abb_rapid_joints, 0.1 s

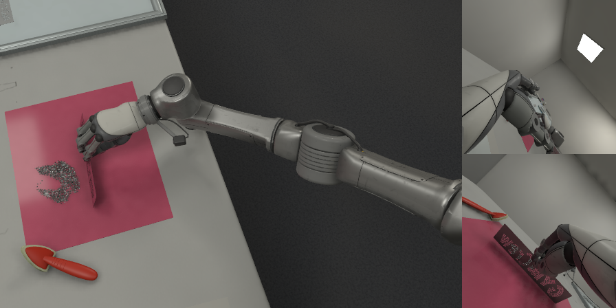R joints 56 27 -34 26 -46 45 76, 887 -188 788, 49 39 -78, 43 67 60, 0, tips 19 50 132, 25 61 137, 6 59 135, -11 56 131. L joints -1 16 9 120 -93 39 -145, 525 174 961, 27 -95 16, -95 -29 -10, 104, tips 9 10 133, 25 -112 135, 7 -113 135, -11 -113 131. Torso joints 592. Camera 363 243 1871, 20 -45 -87, -89 -45 3
T_ROB_R: MoveAbsJ [55.9,27.2,-34.1,26.1,-46.4,45.1,76.2], vmax, fine, tool0;
T_ROB_R: g_MoveTo 0.0;
T_ROB_R: Set_thumb [18.7,50.3,131.6];
T_ROB_R: Set_index [25.4,61.1,136.7];
T_ROB_R: Set_middle [6.4,58.6,135.4];
T_ROB_R: Set_ring [-11.4,56.3,131.4];
T_ROB_L: MoveAbsJ [-1.0,15.5,9.0,119.6,-93.1,38.8,-144.9], vmax, fine, tool0;
T_ROB_L: g_MoveTo 103.7;
T_ROB_L: Set_thumb [8.8,9.9,133.1];
T_ROB_L: Set_index [24.9,-112.5,134.8];
T_ROB_L: Set_middle [6.5,-112.5,135.3];
T_ROB_L: Set_ring [-11.3,-113.2,131.3];
Set_torso [592.0];

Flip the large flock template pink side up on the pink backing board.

T_ROB_R: MoveAbsJ [55.7,27.6,-34.1,26.7,-46.6,45.0,76.6], vmax, fine, tool0;
T_ROB_R: Set_thumb [19.7,71.3,120.7];
T_ROB_R: Set_index [22.4,44.1,129.7];
T_ROB_R: Set_middle [5.7,50.9,130.7];
T_ROB_R: Set_ring [-11.3,53.6,130.3];
